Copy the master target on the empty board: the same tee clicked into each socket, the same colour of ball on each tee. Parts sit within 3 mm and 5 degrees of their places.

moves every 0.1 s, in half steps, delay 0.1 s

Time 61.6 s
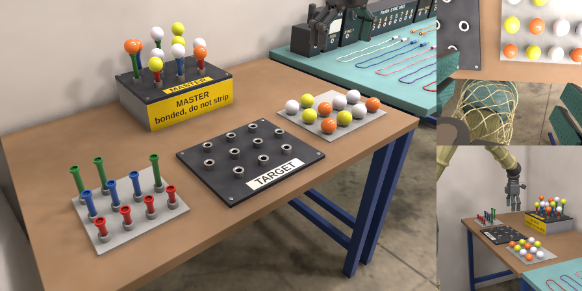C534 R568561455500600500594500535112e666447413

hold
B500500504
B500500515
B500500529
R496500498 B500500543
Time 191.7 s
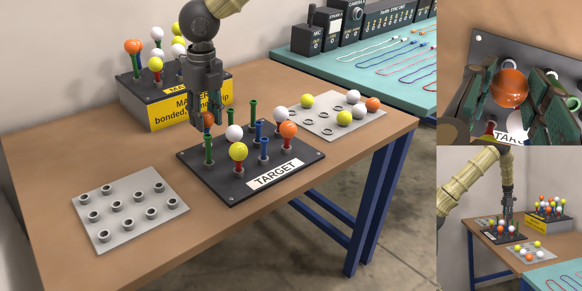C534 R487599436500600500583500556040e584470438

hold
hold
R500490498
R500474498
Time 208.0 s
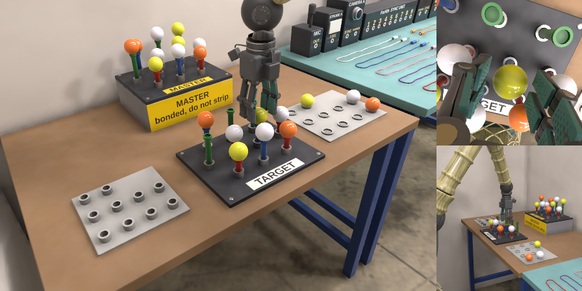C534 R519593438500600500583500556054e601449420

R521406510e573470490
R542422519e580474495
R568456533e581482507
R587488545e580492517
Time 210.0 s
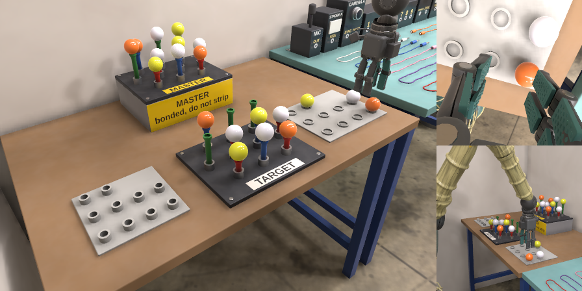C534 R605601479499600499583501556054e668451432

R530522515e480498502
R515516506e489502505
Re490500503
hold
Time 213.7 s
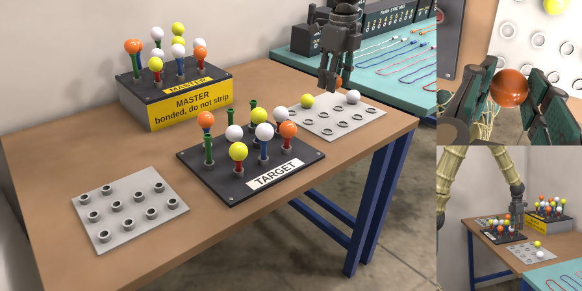C534 R568588459501600500583499556040e634439416

R401490445e445504492
R402490446e447508494
R402490446e442508488
R404492446e438508483
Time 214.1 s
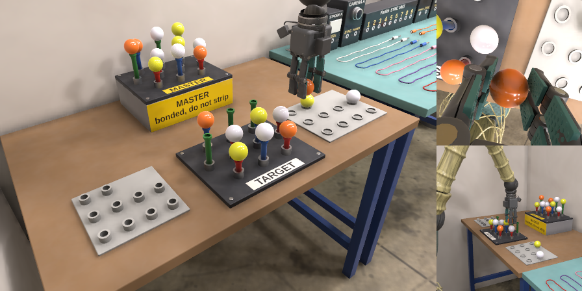C534 R547586448501600500583499556040e620439412

R401490445e435508479
R401490445e435510477
R402490446e435512475
R404490446e437514475
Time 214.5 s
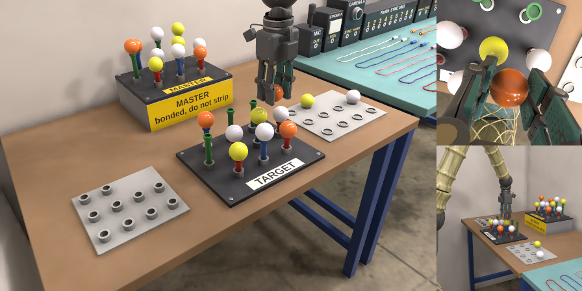C534 R526583437501600500583499555040e606440407

R404492446e437516475
R404496446e433520475
R404502446e431524475
R414518453e432528481
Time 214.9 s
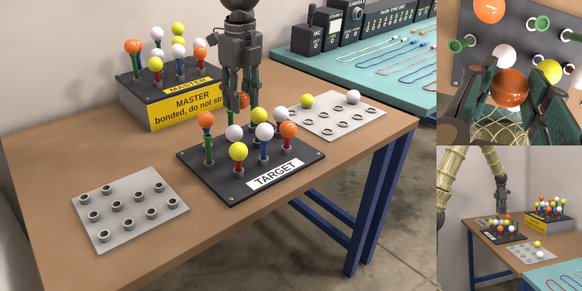C534 R505582426501600500583500556040e591444401

R429534462e434532487
R453544475e447530496
R474546485
R489534493
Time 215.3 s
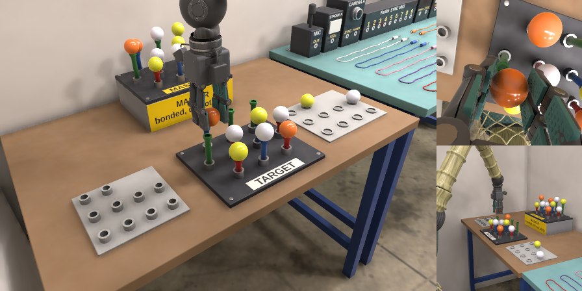C534 R490588418501600500583499556040e577450398

R498522498
R500510500
hold
hold
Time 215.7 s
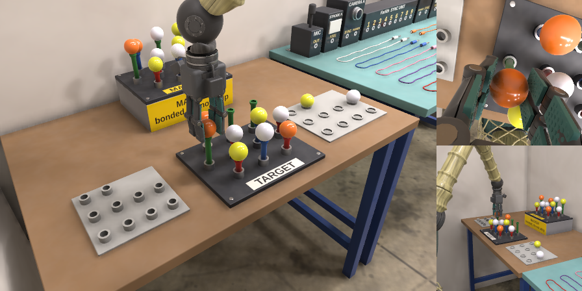C534 R488593417500600500583500556040e574453398

R500502500500500500510
R500500500500500500514
hold
R500496500
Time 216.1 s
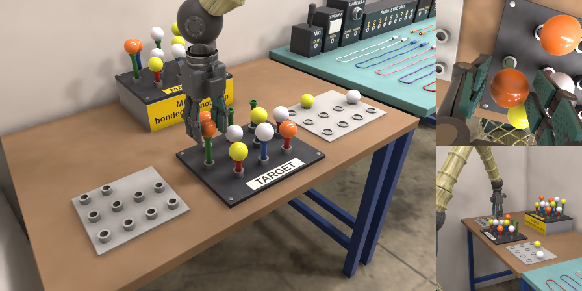C534 R488593417500600500583500556054e574453398

R502482500
R502462500
R502430500
R504408502
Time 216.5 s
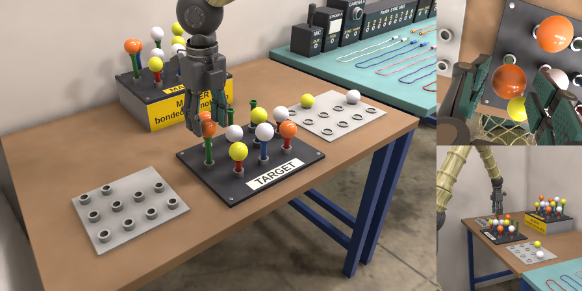C534 R488588417500600500583500556054e576451397

R520406514
R539420528e567468509
R562452548e569474525
R579484560e566480533
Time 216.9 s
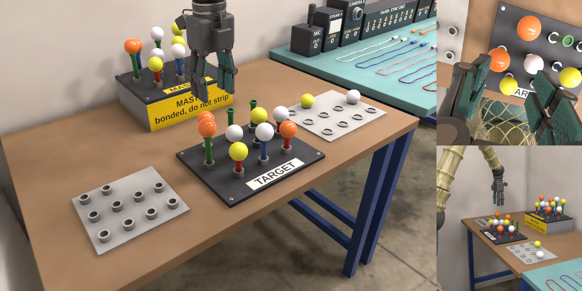C534 R494569421499600500583501556054e589443396

R588510565e560488536
R587524563e554494536
R587530563e550498537
R587530563e548498537
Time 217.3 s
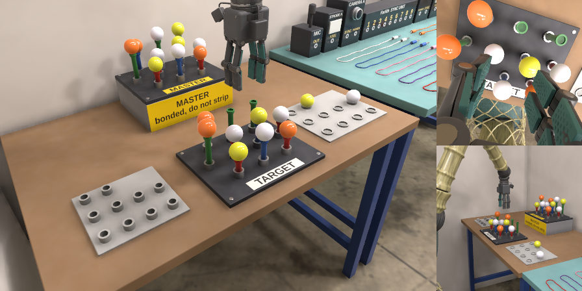C534 R513572434499600500583501556054e603440403

R587530563e548500537
R585530563e548502535
R585530563e548504535
R587530563502500498500e548506535
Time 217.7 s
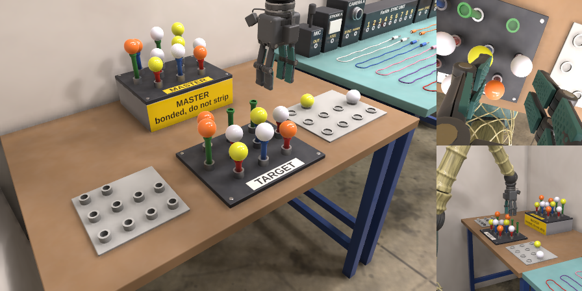C534 R532578448499600499583501556054e614440412

R587530563
R585530563
R585528563
R585528563
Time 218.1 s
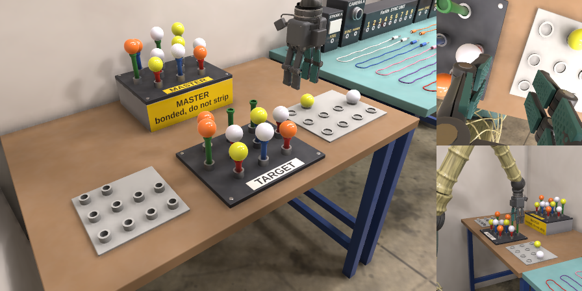C534 R551585461500600499583501556054e625442420

R587528563e552514536
R587530563
R586530565
R586530565
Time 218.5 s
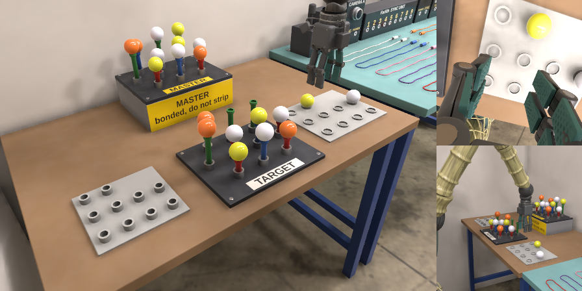C534 R570592474500600499583501556054e638445428

R585528563e552522531
R585528561
R579530558
R568530553
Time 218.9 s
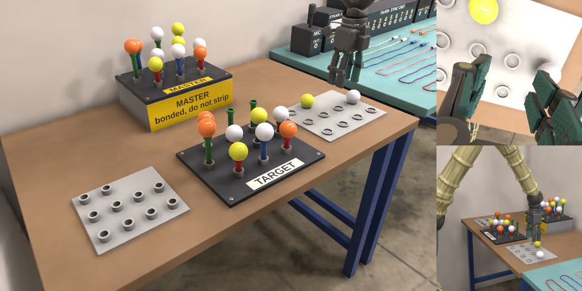C534 R589598487499600499583501556054e650450435

R555528542
R542526532
R524520519e510514515
R511514509e503510512
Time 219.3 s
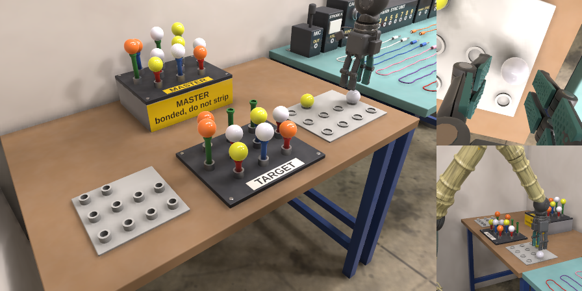C534 R600604495500600499583501556054e656455440

R504506502
R500502500
hold
hold
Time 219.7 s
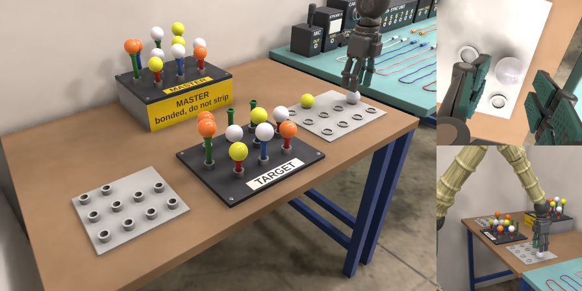C534 R601606496500600500583500556054e657456442

R498514500
R498530498
R498544500
R500546500
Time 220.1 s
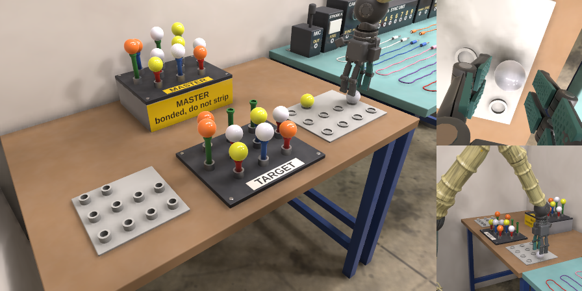C534 R601610496500600500583500556054e655457443

R500534500
R500520498
R500508498
hold
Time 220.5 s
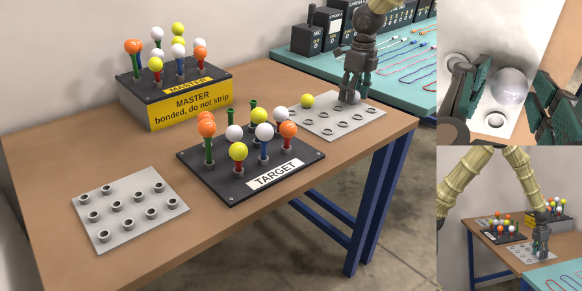C534 R601617496500600500583500556054e651460447

R500500500
R500500500500500500478
hold
hold
hold
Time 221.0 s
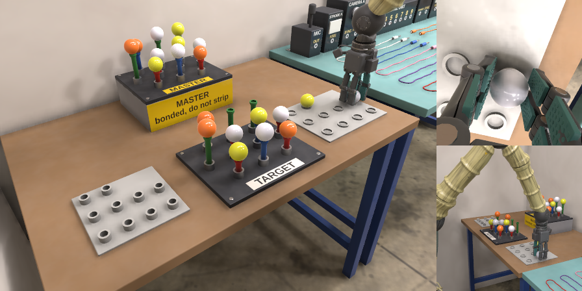C534 R601617496500600500583500556040e650461448

hold
hold
R498482498
R491466495
R468450481e503476473
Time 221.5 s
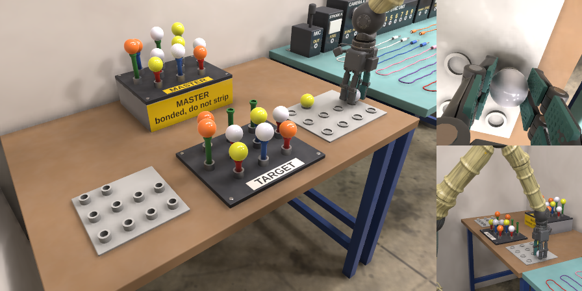C534 R601615496500600500583500556040e651460447

R442442468
R425448460
R414460453
R412470451
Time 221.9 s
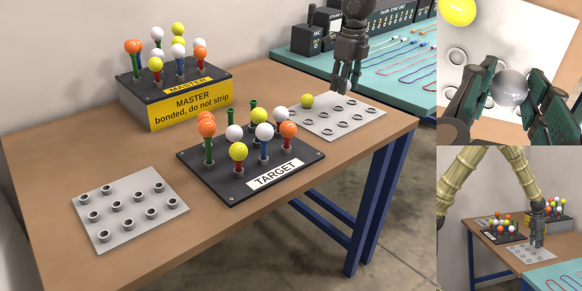C534 R588604490501600500583499556040e647454440

R410474452e452486481
R408474452e452490483
R406474450e445490480
R406476450e443492478
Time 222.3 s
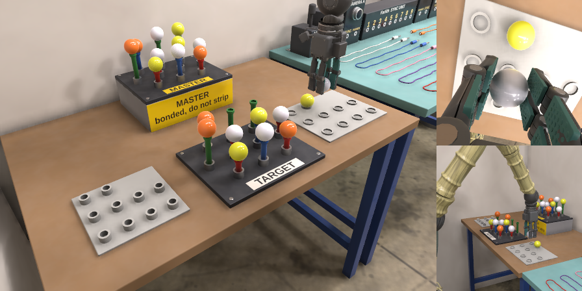C534 R568599480501600500583499556040e635450435

R406476450e445494476
R406476452
R408476452
R408476452
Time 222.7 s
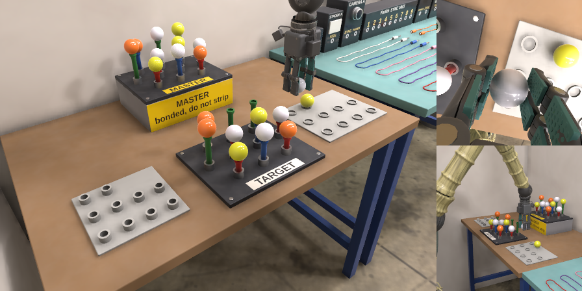C534 R548594469501600500583499556040e621448429

R408474452
R408476452e449502477
R406476452e449504479
R406478452
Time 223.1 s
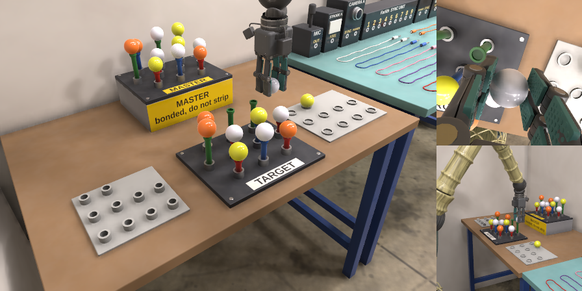C534 R527589459501600500583499556040e608448423

R408484452
R417496455
R429510462
R451526473
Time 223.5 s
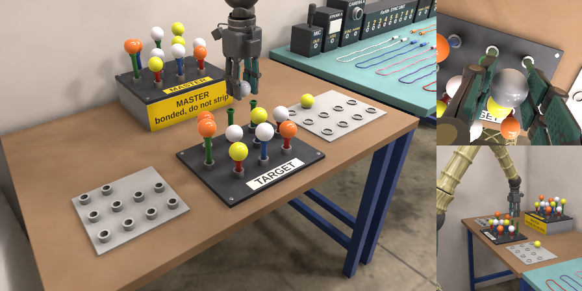C534 R508586450501600500583499556040e595450417

R468534483
R485530494
R496520498
hold
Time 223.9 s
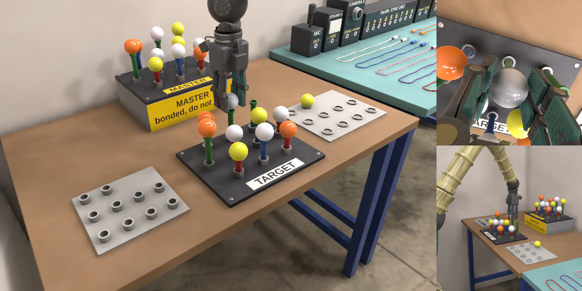C534 R502593447500600500583500556040e586454416

hold
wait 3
R500500500500500500514
hold
hold
